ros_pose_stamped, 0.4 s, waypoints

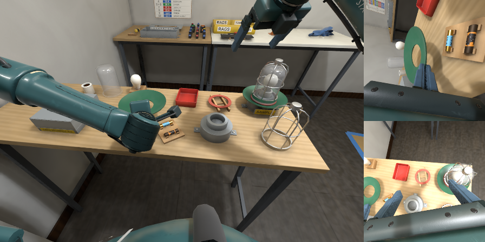R 608 -133 273, 50 17 -85, 34 -94 1, 110. L 476 180 83, 80 31 -51, -48 -18 -86, 3. Base. Head 7 42. Camera 112 11 407, 74 10 -67, 13 -99 0
right_pose: {position: {x: 0.6080, y: -0.1335, z: 0.2733}, orientation: {x: -0.948, y: -0.167, z: -0.269, w: 0.041}}
right_gripper: {position: 0.1100}
left_pose: {position: {x: 0.4763, y: 0.1803, z: 0.0825}, orientation: {x: -0.716, y: 0.494, z: -0.278, w: 0.408}}
left_gripper: {position: 0.0027}
base: {forward: 0.0000, left: 0.0000, turn_left: 0.000}
head: {pan: 0.130, tilt: 0.733}

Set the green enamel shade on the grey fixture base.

right_pose: {position: {x: 0.6079, y: -0.1335, z: 0.2739}, orientation: {x: -0.948, y: -0.167, z: -0.270, w: 0.042}}
left_pose: {position: {x: 0.4485, y: 0.0322, z: 0.1122}, orientation: {x: -0.620, y: 0.609, z: -0.347, w: 0.352}}
left_gripper: {position: 0.0002}
base: {forward: 0.0000, left: 0.0001, turn_left: 0.000}
